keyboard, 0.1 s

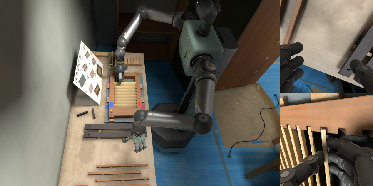R -50 1241 1005, 2 84 -55, -5 55 83, 0, tips 0 -10 144, 23 8 146, 0 8 146, -23 8 146. L 80 1153 470, 0 100 1, -42 -1 91, 72, tips 0 46 145, 23 -44 147, 0 -44 146, -23 -44 147. Base. Camera 1289, 7 81 59, 100 -9 0

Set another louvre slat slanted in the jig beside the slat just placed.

R> f2 s2 L> x1
